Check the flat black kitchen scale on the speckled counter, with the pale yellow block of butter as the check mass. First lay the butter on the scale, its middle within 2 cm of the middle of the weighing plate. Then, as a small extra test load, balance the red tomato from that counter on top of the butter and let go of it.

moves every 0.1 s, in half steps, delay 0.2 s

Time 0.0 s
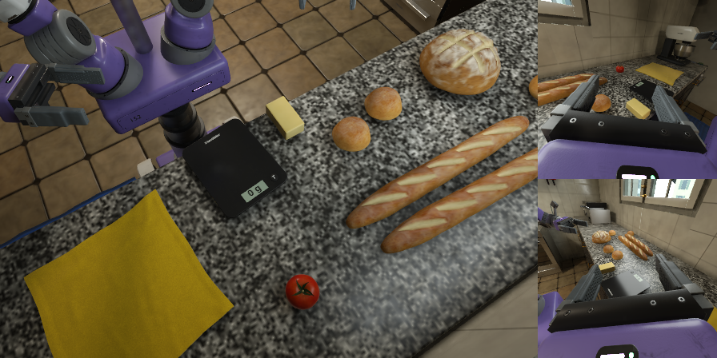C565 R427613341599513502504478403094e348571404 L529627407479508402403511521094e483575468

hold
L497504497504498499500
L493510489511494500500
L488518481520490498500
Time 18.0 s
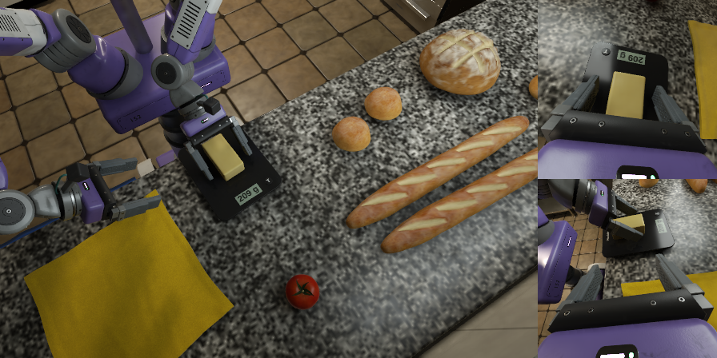C565 R434659322567557547557500418094e370589355 L474675338542568440418500442094e487586417

L501460498
R500498500 L508440484500502500500
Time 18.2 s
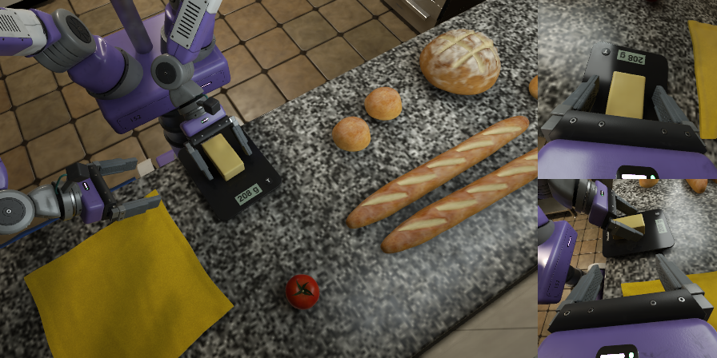C565 R435659322567557547558500418094e370589355 L474674339542568440418500442094e486586418

L521432465499504497500
L536442441497508497500e511500512
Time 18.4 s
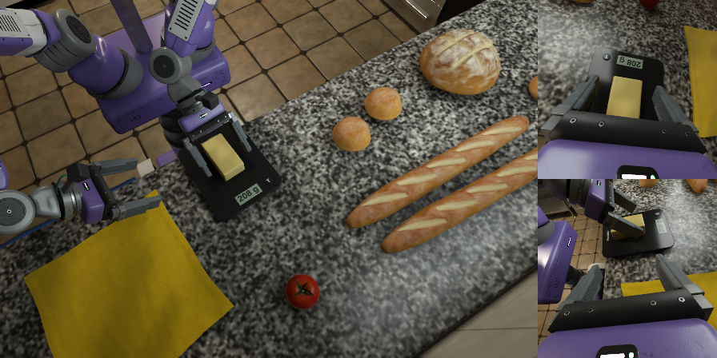C565 R434658322567557547558500418094e370589355 L475665336542567439418500443094e485583421

L544460422494510498500
L550476412494510498500
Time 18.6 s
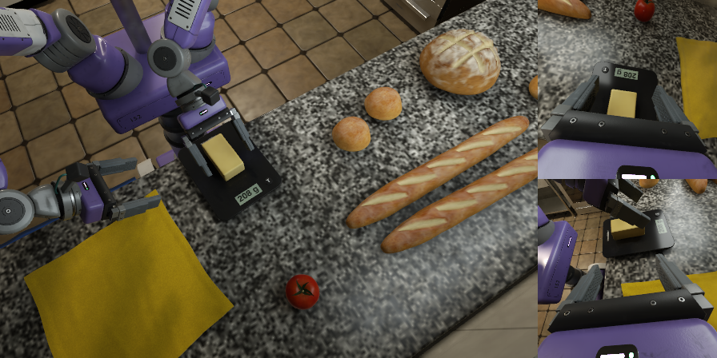C565 R434658322567557547558500418094e370589355 L478661331541566438416500445094e486583423

L551486410495512496500
L551494410495512496500
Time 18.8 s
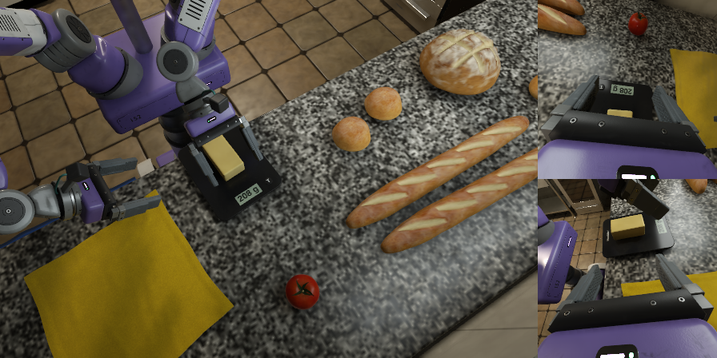C565 R435658322567557547558500418094e370589355 L484658322539565435415500448094e488585421

L553498411492512497500
L554502409492512497500
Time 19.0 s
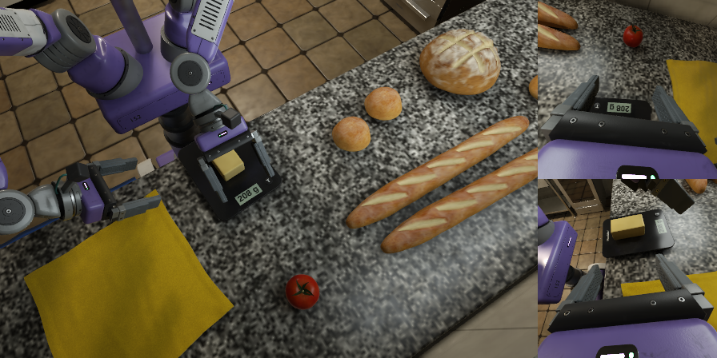C565 R434658322567557547557500418094e370589355 L489657312537564432412500452094e490589416

L554506409493512495500
L549508409492512497500
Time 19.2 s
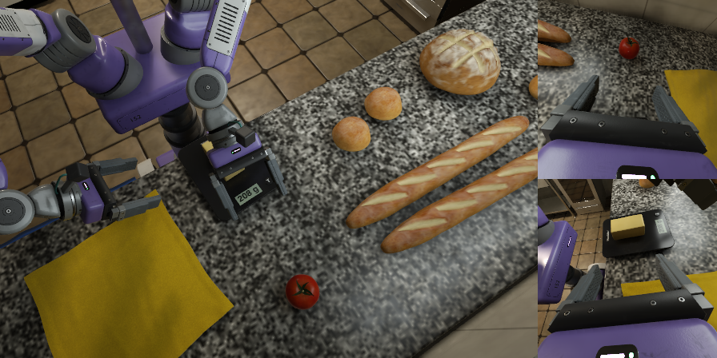C565 R435658322567557547557500418094e370589355 L495657302535562429410500456094e492594412

L549512409492512497500
L548518413494510498500
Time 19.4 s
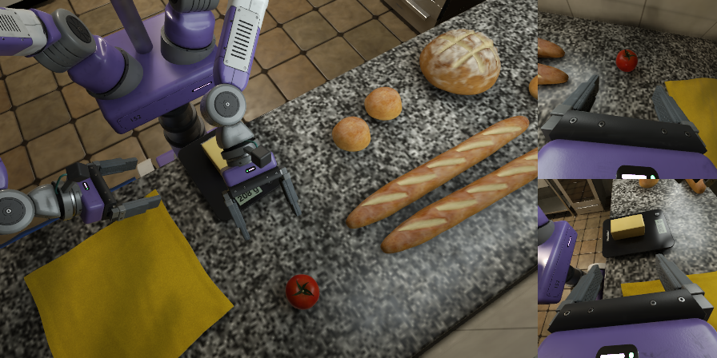C565 R434658322567557547557500418094e370589355 L502658290531559426408500461094e493600406

L543524420494510498500
L531526437494508498500
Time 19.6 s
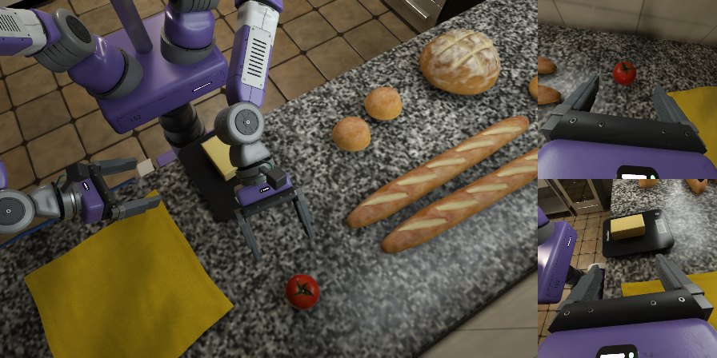C565 R435658322567557547557500418094e370589355 L507660281529558424407500464094e494607400

L519524458496506499500
L507514479
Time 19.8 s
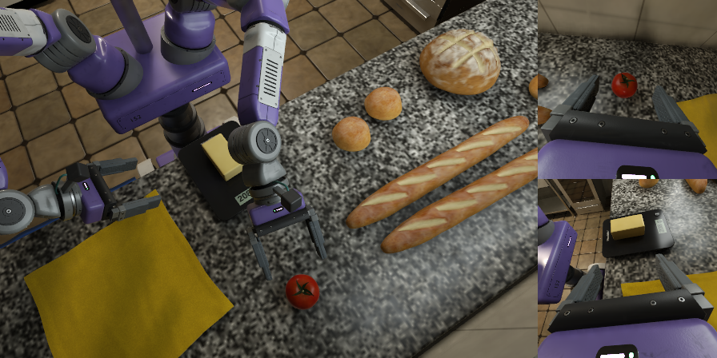C565 R435658322567557547557500418094e370589355 L511663275527556422406500467094e494615395

L502506494
L498502499498500499500
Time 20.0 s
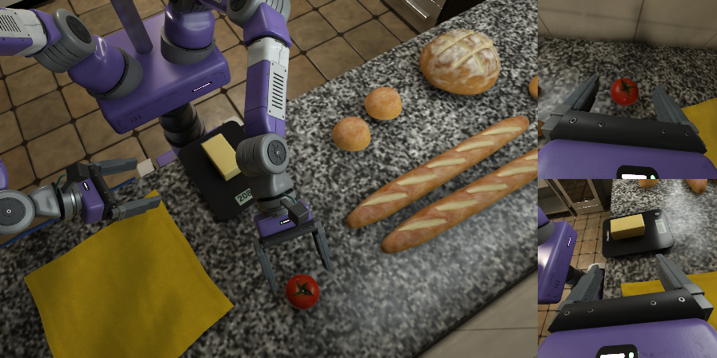C565 R435658322567557547558500418094e370589355 L511664273527556422405500468094e494618393

hold
hold
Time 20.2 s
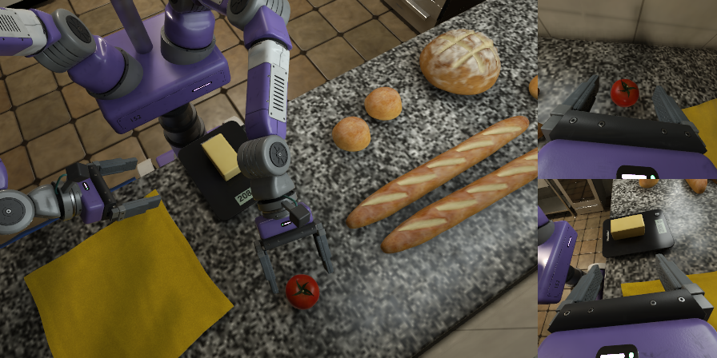C565 R435658322567557547558500418094e370589355 L511664273527555421405500468094e494618393

L503516492
L503532484
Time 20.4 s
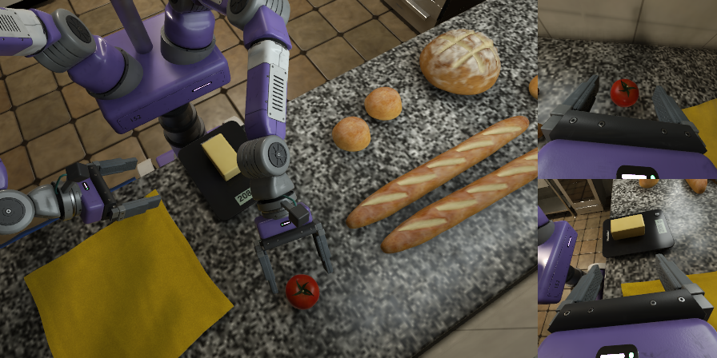C565 R435658322567557547558500418094e370589355 L511664273527555421405500468094e494618393

L506544477
L507546473
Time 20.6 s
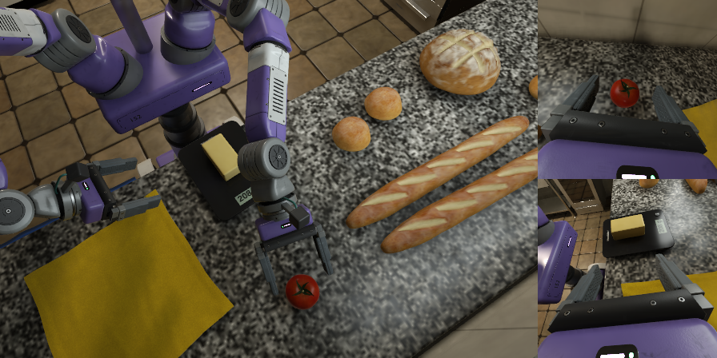C565 R434658322567557547558500418094e370589355 L511667272527555421405500468094e493621391

L506540477
L505528485
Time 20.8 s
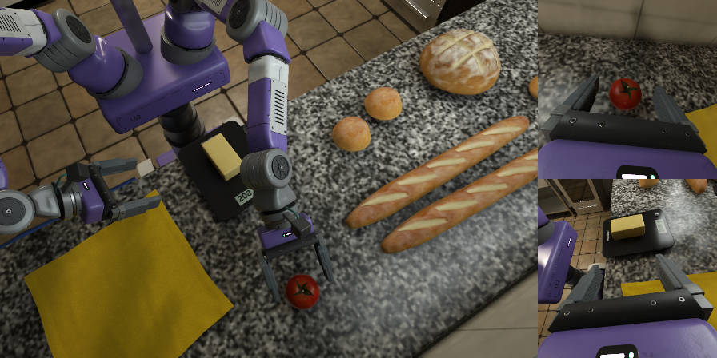C565 R435658322567557547558500418094e370589355 L512674268527556421405500468094e492626389

L503518491
L503514492500500500492
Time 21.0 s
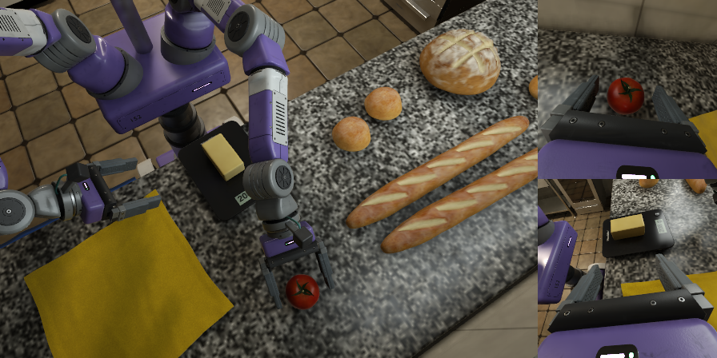C565 R435658322567557547558500418094e370589355 L513676267527556421405500468094e491630387

L503510492
L502510494500500500481
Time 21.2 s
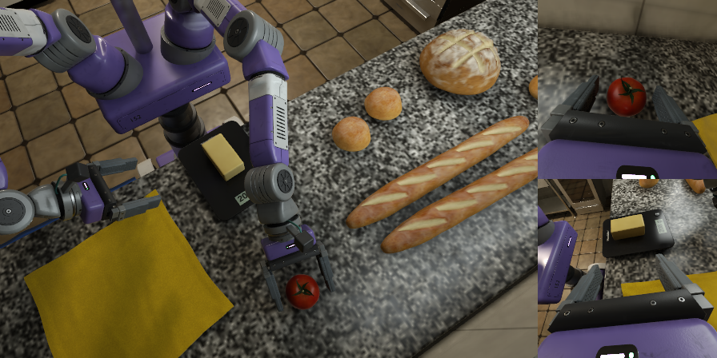C565 R435658322567557547558500418094e370589355 L513678266527556421405500468094e490632386

L502510494
L502510494
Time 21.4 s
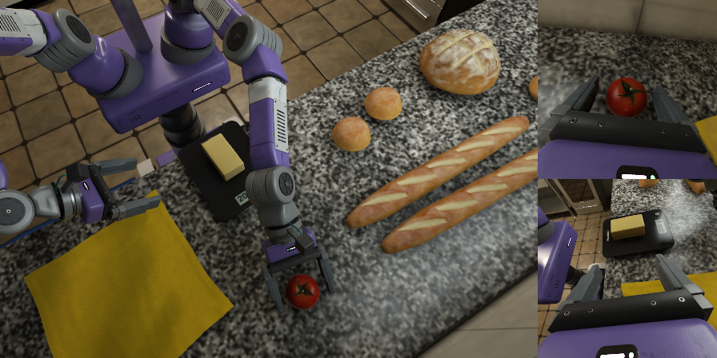C565 R435658322567557547558500418094e370589355 L514679265527556421405500468089e490633385

L501506496
hold
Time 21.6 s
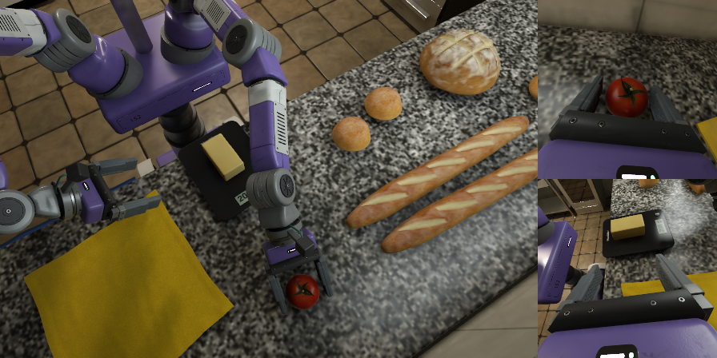C565 R435658322567557547558500418094e370589355 L514680265527556421405500468075e489635385

hold
hold
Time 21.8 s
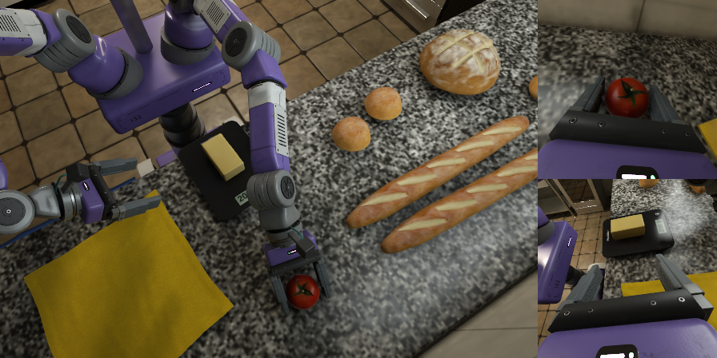C565 R435658322567557547558500418094e370589355 L514680265527556421405500468075e489635384

L500502500
hold
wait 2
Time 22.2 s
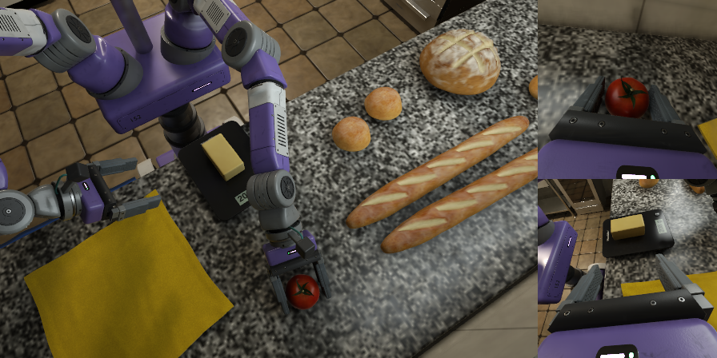C565 R435658322567557547558500418094e370589355 L514680265527556421405500468075e489635384

L500500500500500500496
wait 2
L500500500500500500496
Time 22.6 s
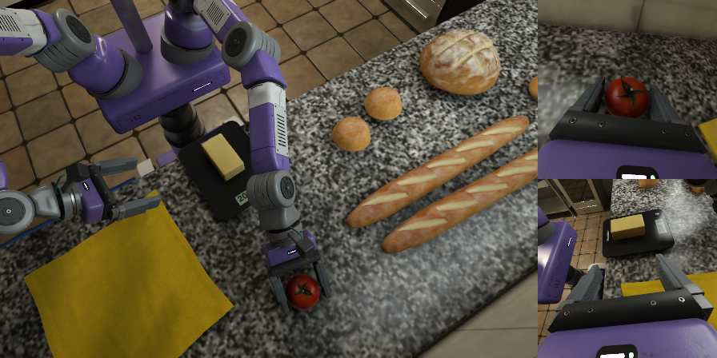C565 R435658322567557547558500418094e370589355 L514680265527556421405500468071e489635384

hold
L500500500500500500496
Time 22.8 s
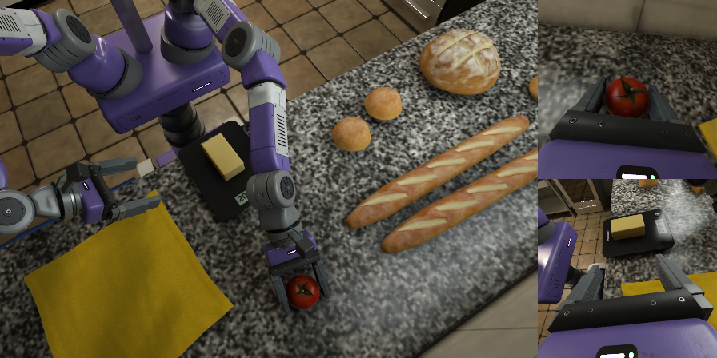C565 R435658322567557547558500418094e370589355 L514680265527555421405500468068e489635384

hold
L500500500500500500496
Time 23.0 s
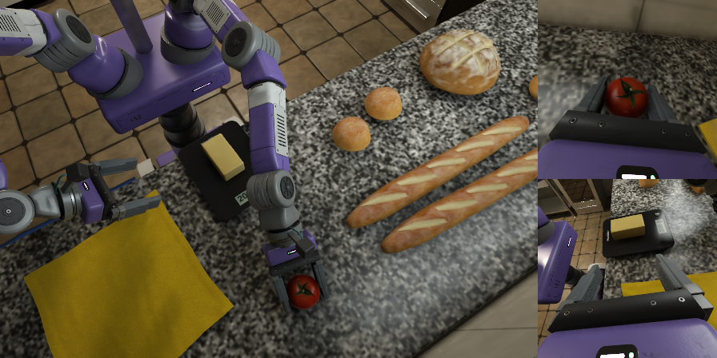C565 R435658322567557547558500418094e370589355 L514680265527555421405500468065e489635384

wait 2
L499488504
L495468507500500500496
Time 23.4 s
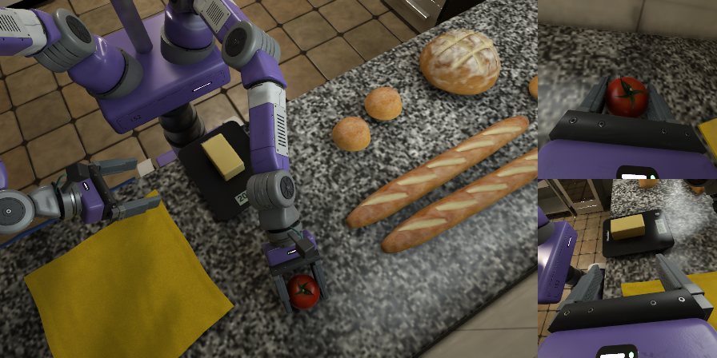C565 R435658322567557547558500418094e370589355 L514680265527555421405500468064e489635384

L488446521500502500500
L474430544500504500500
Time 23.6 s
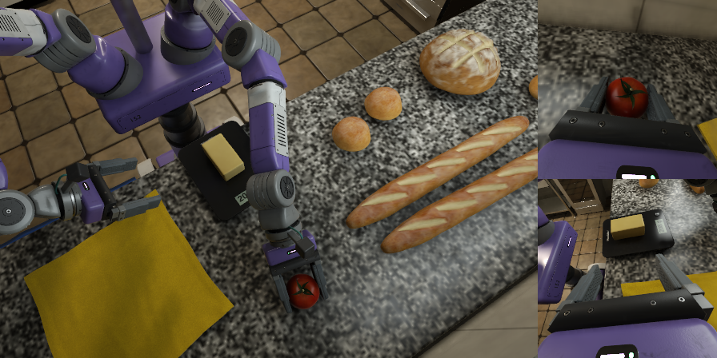C565 R435658322567557547558500418094e370589355 L513678265527556421405500468063e490633385

L463430568500504500500
L454442583500504500500
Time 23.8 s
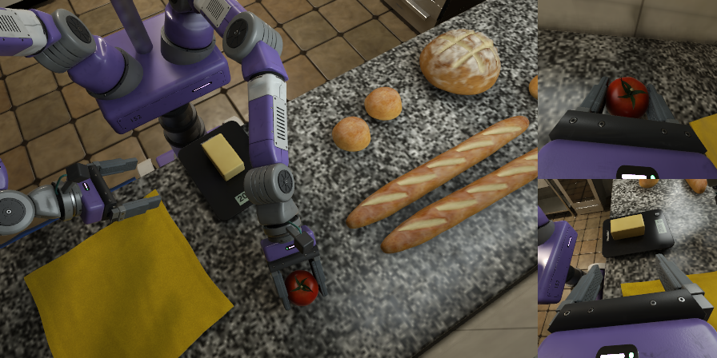C565 R435658322567557547558500418094e370589355 L511670269526555421405500469063e492624390

L451458591502504501500e520408575
L448470594502506501500e518424576
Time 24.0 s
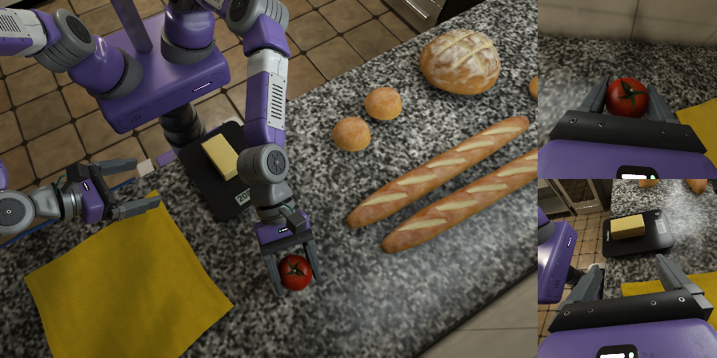C565 R435658322567557547558500418094e370589355 L506663278525555420404500470063e495611397

L445480595502506501500
L444486599502506501500
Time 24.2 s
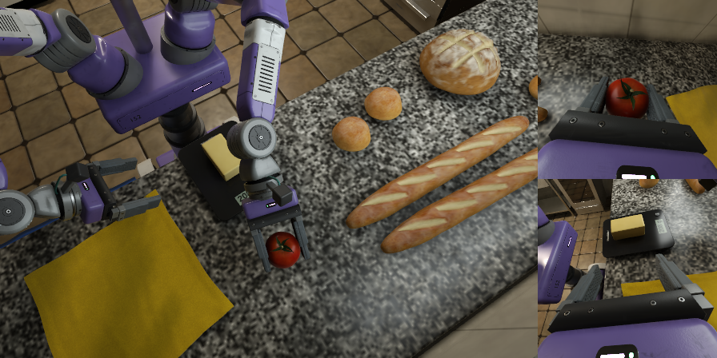C565 R434658322567557547558500418094e370589355 L502660286524555420404500472063e497603406

L444490599
L444494597500506500500
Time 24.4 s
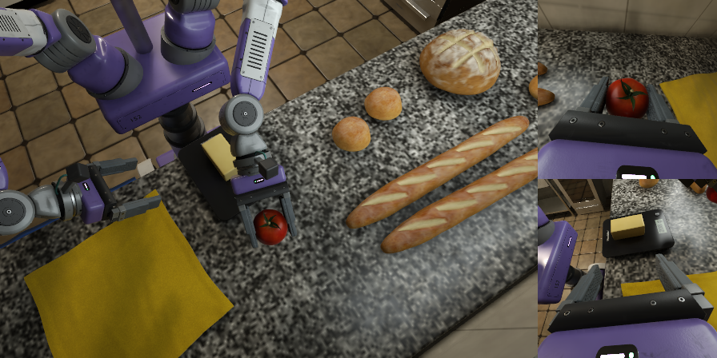C565 R435658322567557547558500418094e370589355 L496658296522555420403500474063e497596414

L444498597500506500500
L444502597502506501500
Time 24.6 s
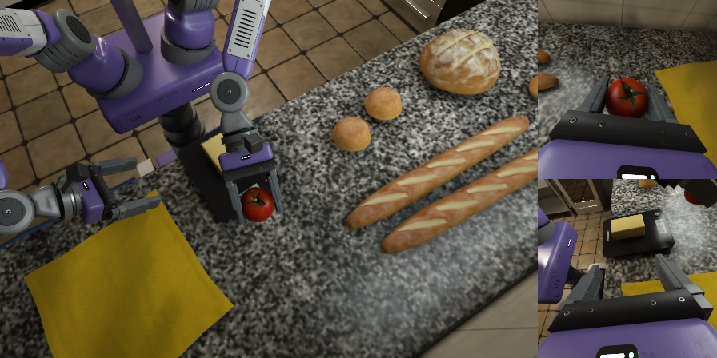C565 R434658322567557547558500418094e370589355 L488657309520555419403500476063e497591421

L444504597
L445508595500504500500
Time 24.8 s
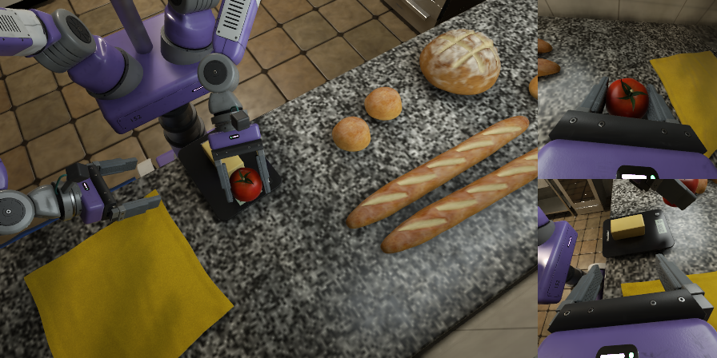C565 R435658322567557547558500418094e370589355 L482657320518555419402500478063e496587428

L452510583500506500500
L465510562
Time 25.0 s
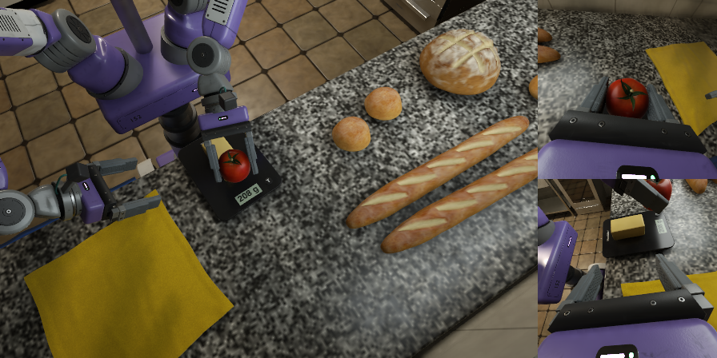C565 R434658322567557547558500418094e370589355 L478658328518555419402500479063e494583434

L478506537
L489502513
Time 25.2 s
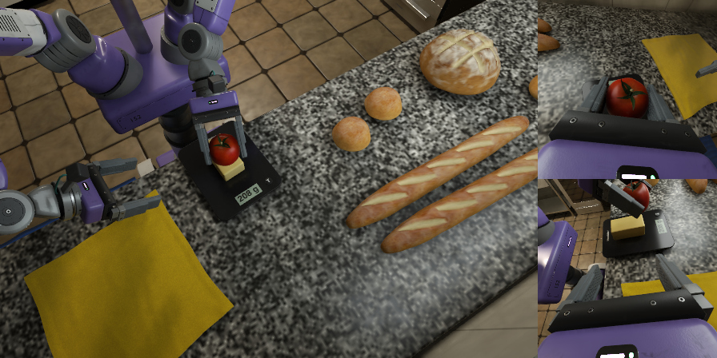C565 R435658322567557547558500418094e370589355 L473659338516555418402500481063e492581438

hold
hold
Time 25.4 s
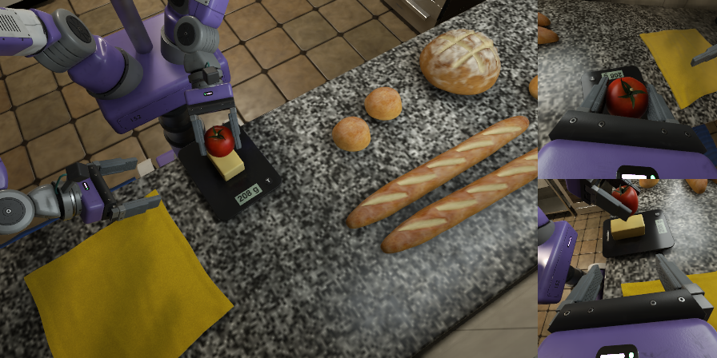C565 R434658322567557547558500418094e370589355 L471659340516555418402500481063e492580438

L500500500
L499506502
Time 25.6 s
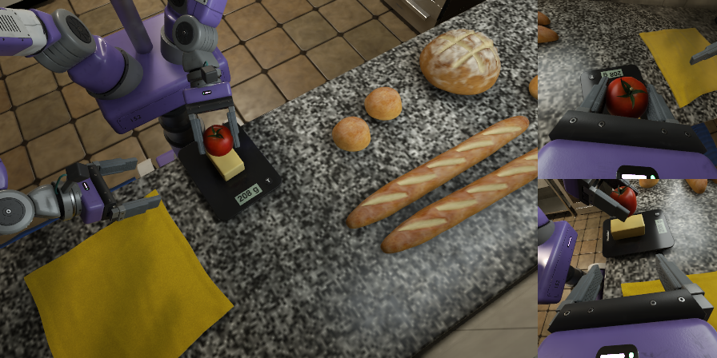C565 R435658322567557547558500418094e370589355 L471659339516556418402500481063e492581438

L499518502
L500526500
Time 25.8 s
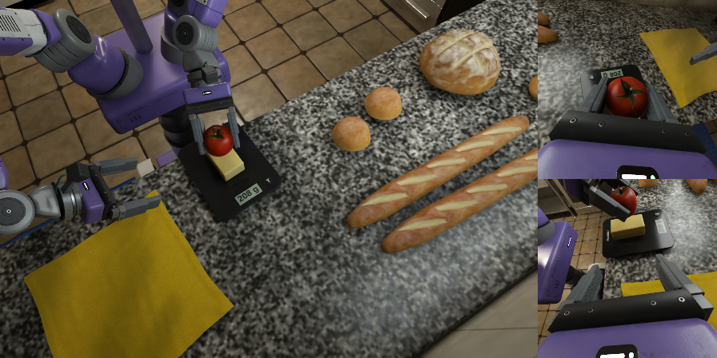C565 R434658322567557547558500418094e370589355 L471660340516556418402500481063e492581438

L500526500
L500520500
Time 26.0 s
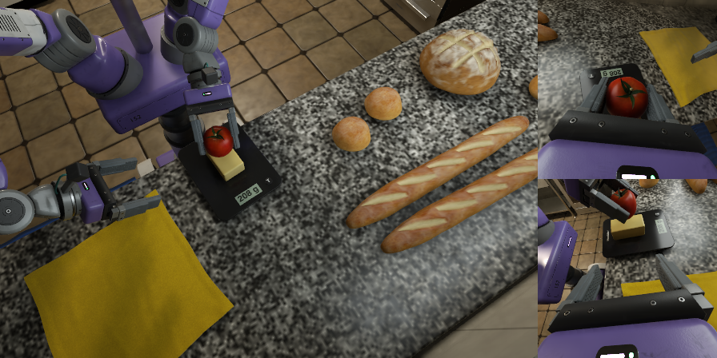C565 R434658322567557547558500418094e370589355 L471662340516556418402500481063e494583436

L500514500e519516490
L502510501500500500531e515512495
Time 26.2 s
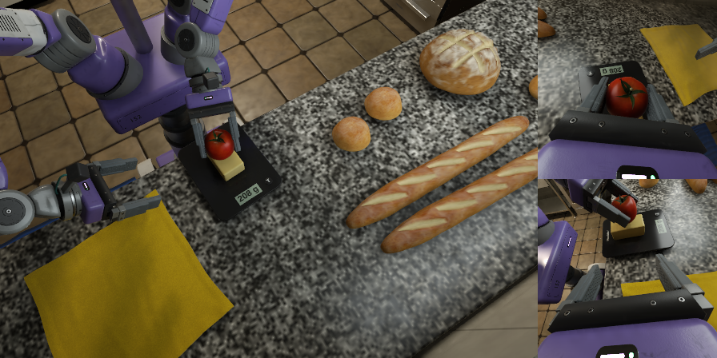C565 R435658322567557547558500418094e370589355 L471665340516556418402500481063e495584434

Le505504498
hold
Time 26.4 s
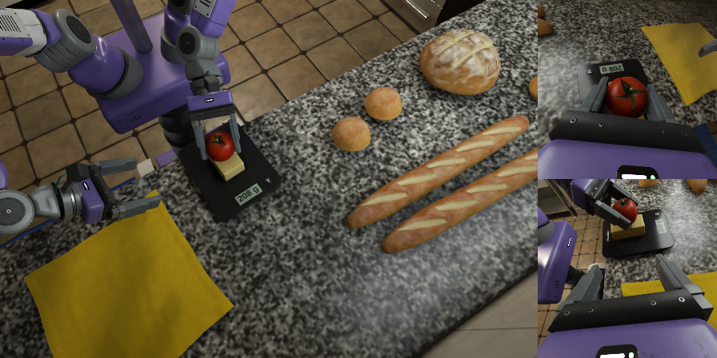C565 R434658322567557547558500418094e370589355 L471666340516556418402500481063e497586433

hold
hold
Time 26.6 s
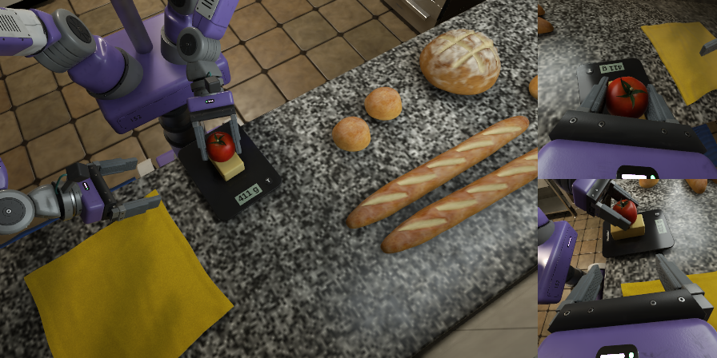C565 R435658322567557547558500418094e370589355 L471666340516556418402500481068e497586433

hold
hold
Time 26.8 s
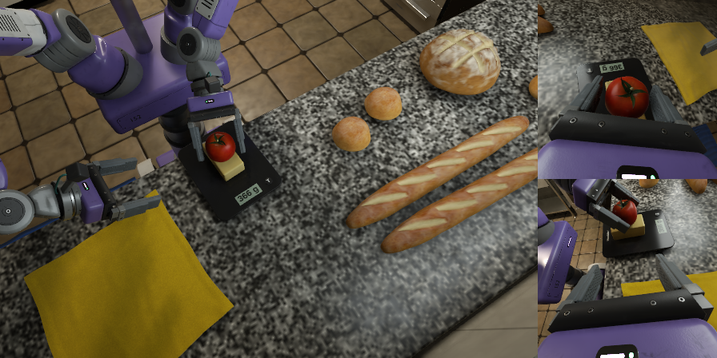C565 R435658322567557547558500418094e370589355 L471667340516556418402500481094e497586433

hold
L498482512
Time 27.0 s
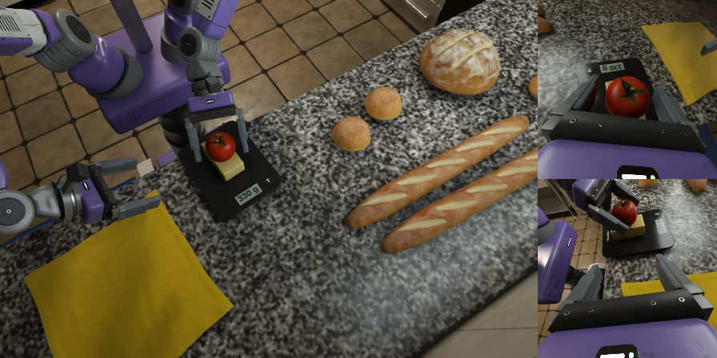C565 R435658322567557547558500418094e370589355 L471667340516556418402500481094e497586433

L495462526
L492438542
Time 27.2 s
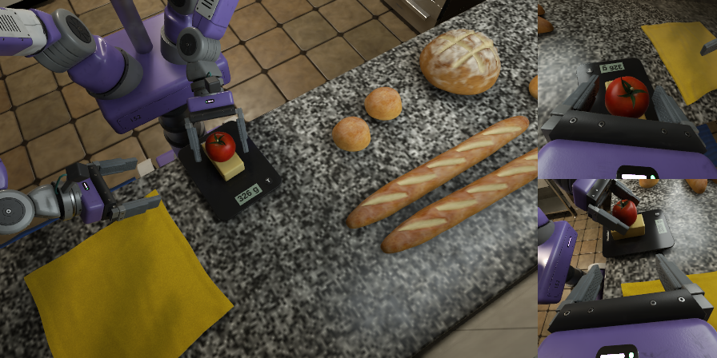C565 R435658322567557547558500418094e370589355 L471666340516556418402500481094e496584435

L490420552
L490412554
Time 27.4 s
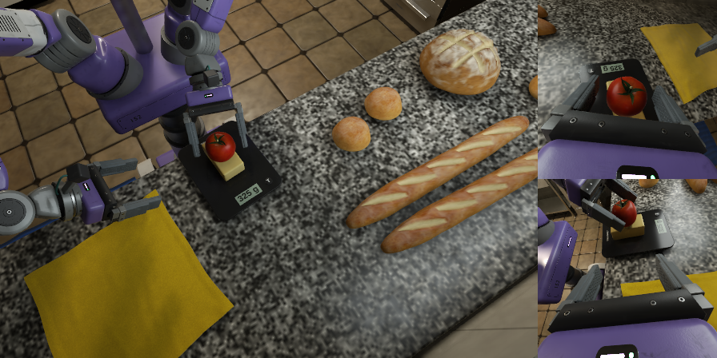C565 R435658322567557547558500418094e370589355 L470659345516555418402500481094e490579443

L490414552
L492430542
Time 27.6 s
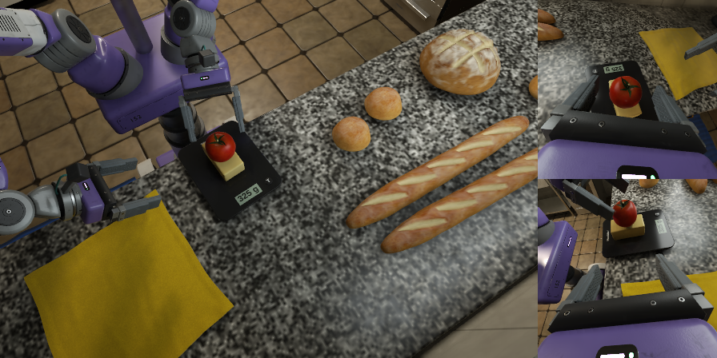C565 R435658322567557547558500418094e370589355 L469649351516555418402500481094e477572456

L494450528
L498474512
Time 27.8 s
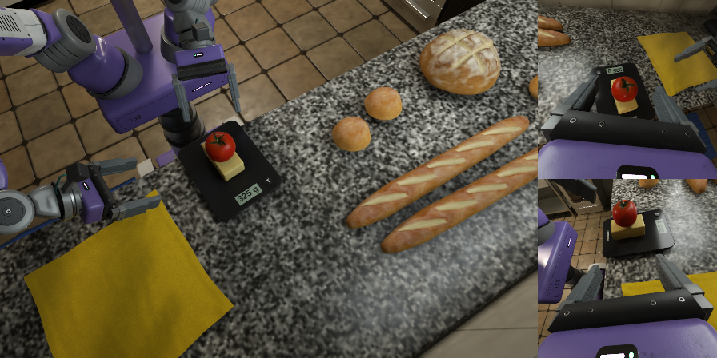C565 R434658322567557547558500418094e370589355 L468641356516555418402500481094e464569467

hold
hold
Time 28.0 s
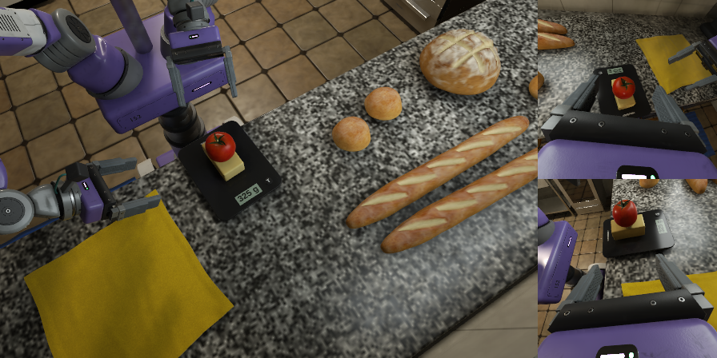C565 R434658322567557547558500418094e370589355 L468638357516555418402500481094e457569471

hold
hold
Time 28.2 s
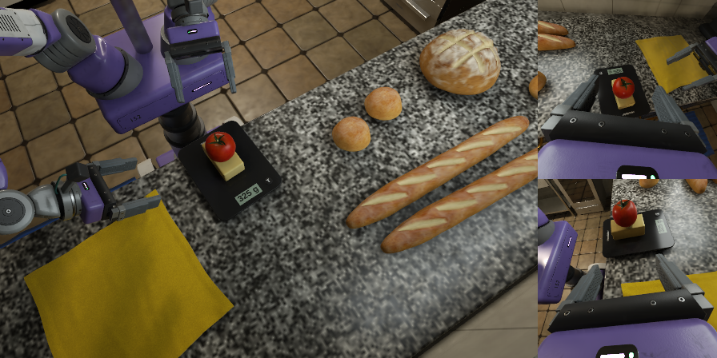C565 R435658322567557547558500418094e370589355 L468638357516556418402500481094e456569471

hold
hold
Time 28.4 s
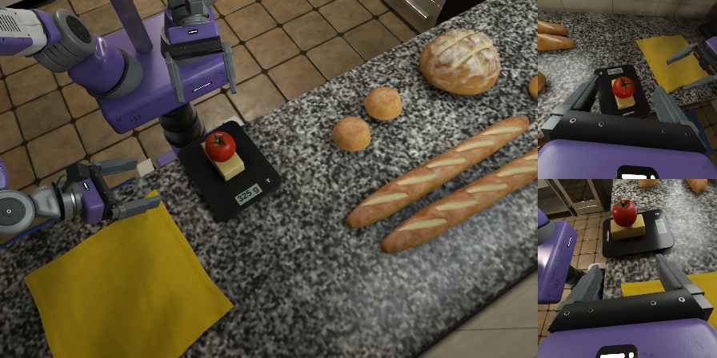C565 R435658322567557547558500418094e370589355 L468638357516556418402500481094e456569471

hold
hold
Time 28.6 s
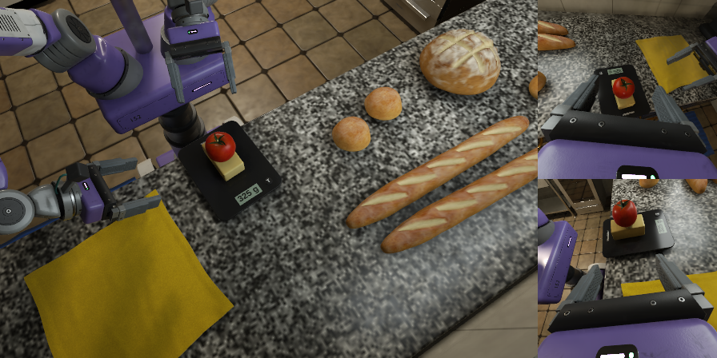C565 R435658322567557547558500418094e370589355 L468638357516556418402500481094e457569471

hold
hold
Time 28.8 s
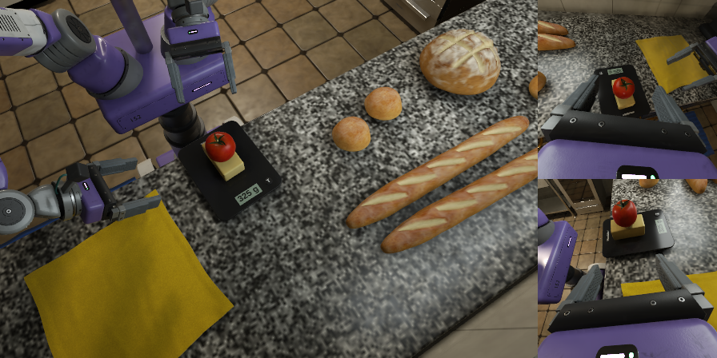C565 R435658322567557547558500418094e370589355 L468638357516556418402500481094e457569471

hold
hold
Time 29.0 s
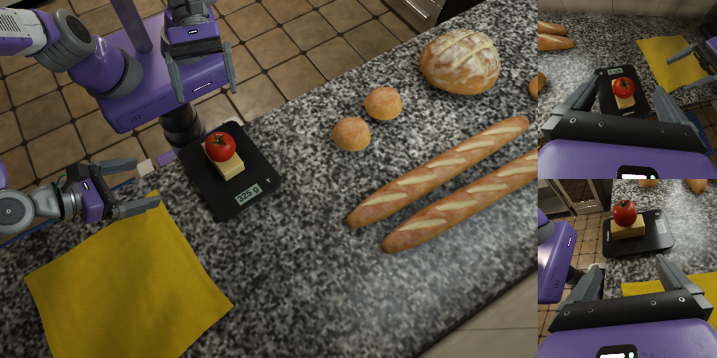C565 R435658322567557547558500418094e370589355 L468638357516556418402500481094e457569471

done
